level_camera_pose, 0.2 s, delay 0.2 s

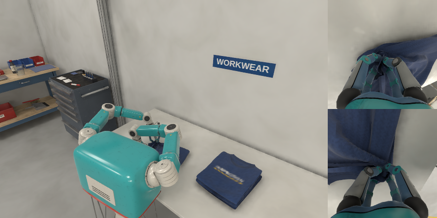R -205 977 1097, 9 99 -5, -98 8 -19, 2, tips 0 -5 124, 7 0 123, 0 10 124, -13 0 122. L -93 979 1267, 31 93 -20, 94 -27 22, 6, tips 0 5 123, 11 0 123, 0 -14 120, -6 0 123. Base. Camera 1014, -2 48 88, 100 4 0
R449744524509599495402508481002t500500500i500500500m500500500r500500500 L477745567531593480594473522006t500500500i500500500m500500500r500500500 B500500500

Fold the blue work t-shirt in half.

R449744524509599495402508481017t500484499i512500499m500508497r493500500 L477745567531593480594473522020t500515500i508500499m500494502r487500499
